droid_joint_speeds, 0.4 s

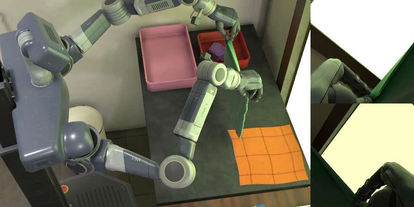R joints 33 97 -60 74 59 -81 29, 655 -185 326, 20 -4 -98, 98 10 20, 0, tips 18 37 125, 21 51 126, 7 47 126, -13 47 122, -28 49 109. L joints 19 103 -72 46 86 -63 -3, 718 87 326, 21 -5 -98, -84 51 -20, 0, tips 16 -38 125, 22 -53 126, 7 -51 126, -13 -47 122, -28 -49 110. Torso joints 469. Base. Camera 110 -959 1429, 17 60 -78, 94 -33 -5

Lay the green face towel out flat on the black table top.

[0.27, -0.15, -0.06, 0.60, -0.05, -0.02, 0.26, 1.00, 0.000, 0.000, 0.000, 0.000, 0.000, 0.000, 0.000, 0.000, 0.000, 0.000, 0.000, 0.000, 0.000, 0.000, 0.000, 0.44, -0.06, -0.13, 0.87, -0.13, 0.15, 0.57, 1.00, 0.000, 0.000, 0.000, 0.000, 0.000, 0.000, 0.000, 0.000, 0.000, 0.000, 0.000, 0.000, 0.000, 0.000, 0.000, -0.009, 0.000, 0.000, 0.000]
